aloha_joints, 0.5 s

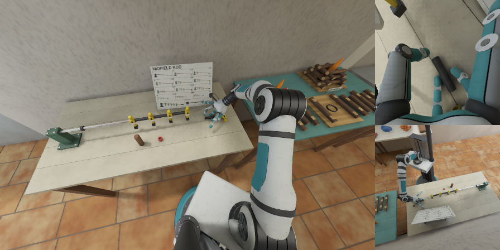R joints -21 51 81 39 67 52, 553 349 852, -37 47 -80, 49 -63 -60, 60, tips 0 -38 147, 111 -36 131, 23 31 146, -22 30 147, -112 -36 129. Torso joints 630. Base. Camera 5 222 1563, 48 26 -84, 48 -88 0
[-0.372, 0.882, 1.407, 0.681, 1.162, 0.904, 0.38, 0.000, -0.038, 0.147, 0.111, -0.036, 0.131, 0.023, 0.031, 0.146, -0.022, 0.030, 0.147, -0.112, -0.036, 0.129, 0.630, 0.000, 0.000, 0.000]

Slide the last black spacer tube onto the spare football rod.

[-0.370, 0.884, 1.408, 0.680, 1.160, 0.901, 0.26, 0.000, -0.026, 0.147, 0.113, -0.037, 0.129, 0.017, 0.022, 0.146, -0.015, 0.021, 0.147, -0.113, -0.037, 0.129, 0.630, 0.000, 0.000, 0.000]
